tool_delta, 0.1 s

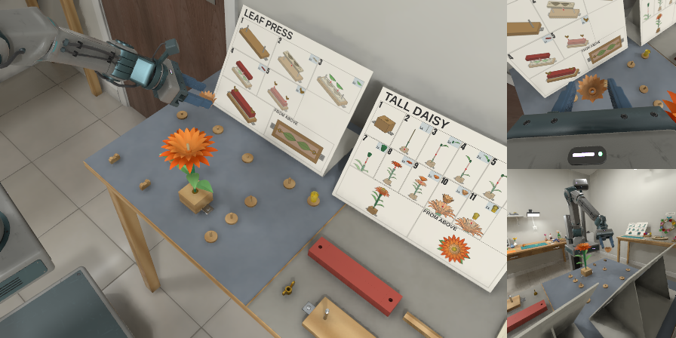R -118 775 856, 73 64 23, 30 0 -95, 53. Camera 1793, 0 78 63, 100 0 0

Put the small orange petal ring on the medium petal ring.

R520535461501500499494
